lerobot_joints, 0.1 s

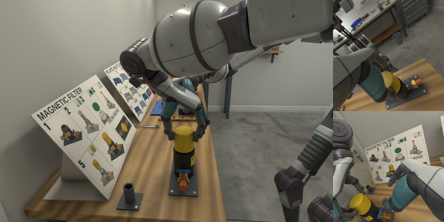R joints 47 51 -36 127 24 -50 103, 677 -109 175, 31 76 -57, 93 -37 0, 24, tips 21 27 153, 22 89 155, 9 54 92. L joints 117 16 -108 72 119 -105 -145, 707 40 150, 0 0 -100, 94 -33 0, 50, tips 21 -22 153, 30 -92 155, 6 -94 155. Torso joints 467. Base. Camera 900 555 457, -25 -89 -39, -96 28 -3
{"right_j1.pos": 47.0, "right_j2.pos": 51.2, "right_j3.pos": -36.5, "right_j4.pos": 127.4, "right_j5.pos": 24.3, "right_j6.pos": -49.6, "right_j7.pos": 102.9, "right_grip.pos": 20, "right_thumb_x.pos": 21.5, "right_thumb_y.pos": 26.7, "right_thumb_z.pos": 153.3, "right_index_x.pos": 22.4, "right_index_y.pos": 89.1, "right_index_z.pos": 154.8, "right_middle_x.pos": 8.8, "right_middle_y.pos": 53.9, "right_middle_z.pos": 92.3, "left_j1.pos": 117.4, "left_j2.pos": 16.1, "left_j3.pos": -107.8, "left_j4.pos": 72.3, "left_j5.pos": 119.3, "left_j6.pos": -105.1, "left_j7.pos": -144.6, "left_grip.pos": 42, "left_thumb_x.pos": 21.5, "left_thumb_y.pos": -22.2, "left_thumb_z.pos": 152.9, "left_index_x.pos": 29.8, "left_index_y.pos": -91.6, "left_index_z.pos": 154.5, "left_middle_x.pos": 5.7, "left_middle_y.pos": -94.4, "left_middle_z.pos": 154.6, "t1.pos": 466.8, "forward.pos": 0.0, "left.pos": 0.0, "turn_left.pos": 0.0}

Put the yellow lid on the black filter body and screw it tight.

{"right_j1.pos": 47.0, "right_j2.pos": 51.2, "right_j3.pos": -36.5, "right_j4.pos": 127.5, "right_j5.pos": 24.3, "right_j6.pos": -49.7, "right_j7.pos": 102.9, "right_grip.pos": 20, "right_thumb_x.pos": 21.6, "right_thumb_y.pos": 26.4, "right_thumb_z.pos": 153.2, "right_index_x.pos": 22.3, "right_index_y.pos": 88.8, "right_index_z.pos": 154.8, "right_middle_x.pos": 8.0, "right_middle_y.pos": 54.3, "right_middle_z.pos": 92.7, "left_j1.pos": 117.3, "left_j2.pos": 15.9, "left_j3.pos": -107.9, "left_j4.pos": 72.2, "left_j5.pos": 119.2, "left_j6.pos": -105.6, "left_j7.pos": -144.9, "left_grip.pos": 42, "left_thumb_x.pos": 21.5, "left_thumb_y.pos": -21.2, "left_thumb_z.pos": 152.9, "left_index_x.pos": 29.8, "left_index_y.pos": -92.6, "left_index_z.pos": 154.5, "left_middle_x.pos": 5.7, "left_middle_y.pos": -95.4, "left_middle_z.pos": 154.6, "t1.pos": 466.9, "forward.pos": 0.0, "left.pos": -0.1, "turn_left.pos": 0.0}
